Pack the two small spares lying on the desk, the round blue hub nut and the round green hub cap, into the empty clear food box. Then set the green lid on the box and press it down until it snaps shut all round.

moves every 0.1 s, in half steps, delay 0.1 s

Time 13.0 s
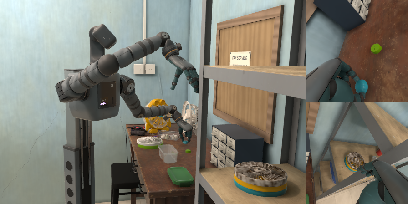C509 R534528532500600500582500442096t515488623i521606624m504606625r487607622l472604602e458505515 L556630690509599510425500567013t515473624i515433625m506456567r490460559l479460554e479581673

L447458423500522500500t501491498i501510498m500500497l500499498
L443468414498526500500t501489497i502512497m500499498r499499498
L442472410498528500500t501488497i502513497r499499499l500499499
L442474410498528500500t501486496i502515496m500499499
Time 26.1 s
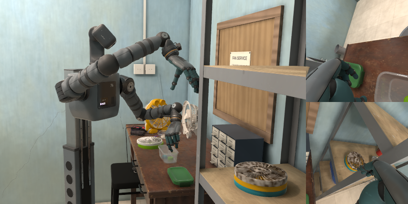C509 R534528532500600500582500442096t515488623i521606624m504606625r487607622l472604602e458505515 L530616605523597490555496584027t515482624i515424625m506457574r490459566l479461559e484584667

L505500446505536505500
L505500446505536505500
L505500446503536505500
L504500444503538505500e556488435
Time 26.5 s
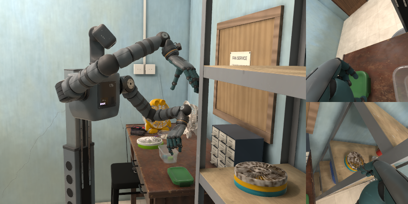C509 R534528532500600500582500442096t515488623i521606624m504606625r487607622l472604602e458505515 L532616593515598489576496565027t515482624i515424625m506457574r490459566l478461559e499582657

L506500441503538505500e555482431
L506502441503536505500e552476428
L506506440503534505500e548470426
L508516439505534503500e542470418
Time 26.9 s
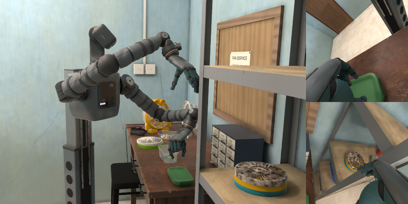C509 R534528532500600500582500442096t515488623i521606624m504606625r487607622l472604602e458505515 L533617580507599488591498541027t515482624i515424625m506457574r490459566l478461559e510579642

L506524440505534503500
L503526448503528503500
L502526463502518502500
L500516482500508500500
